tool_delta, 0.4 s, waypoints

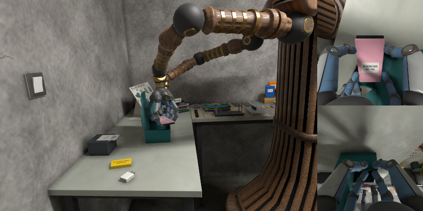R 22 357 1264, -3 84 -54, 67 -39 -63, 24, tips 0 -22 179, 21 0 178, -1 22 179, -22 1 179. L 0 315 1092, 0 100 0, -40 0 -92, 110, tips 0 66 179, 64 -2 178, 2 -64 178, -64 2 178. Base. Camera 1236, -2 21 98, 100 8 0

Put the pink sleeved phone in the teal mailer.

R503498505501501500498t500500500i500500500m503498500r501494500 L462463514500499541484t500485498i480514496m485519496r520486496
